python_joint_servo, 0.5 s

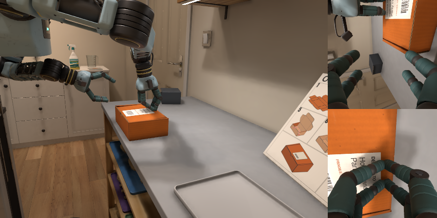R joints 76 24 -99 96 63 -74 77, 476 -48 84, 21 0 -98, 98 1 21, 0, tips 19 -2 128, 19 7 130, -19 8 131, -19 -2 128. L joints -38 17 -52 134 -77 -55 64, 320 59 145, 93 -1 -38, -38 0 -93, 69, tips 18 43 131, 19 -43 131, -19 -42 131, -19 43 131. Torso joints 774. Base. Camera 175 -873 335, 38 88 -28, 92 -39 3
right.servo_j([1.332, 0.426, -1.733, 1.679, 1.103, -1.287, 1.343])
right.gripper.move(0.000)
right.move_thumb(0.019, -0.002, 0.128)
right.move_index(0.019, 0.007, 0.130)
right.move_middle(-0.019, 0.008, 0.131)
right.move_ring(-0.019, -0.002, 0.128)
left.servo_j([-0.660, 0.294, -0.899, 2.335, -1.338, -0.963, 1.118])
left.gripper.move(0.069)
left.move_thumb(0.018, 0.043, 0.131)
left.move_index(0.019, -0.043, 0.131)
left.move_middle(-0.019, -0.042, 0.131)
left.move_ring(-0.019, 0.043, 0.131)
torso.move(0.774)
base.move(0.000, 0.000, 0.000)

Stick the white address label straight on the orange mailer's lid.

right.servo_j([1.343, 0.491, -1.735, 1.886, 1.078, -1.356, 1.469])
right.move_thumb(0.019, 0.020, 0.112)
right.move_index(0.019, -0.030, 0.099)
right.move_middle(-0.019, -0.033, 0.097)
right.move_ring(-0.019, 0.032, 0.099)
left.servo_j([-0.498, 0.372, -0.644, 2.408, -0.882, -0.940, 0.916])
left.gripper.move(0.070)
left.move_middle(-0.019, -0.043, 0.131)
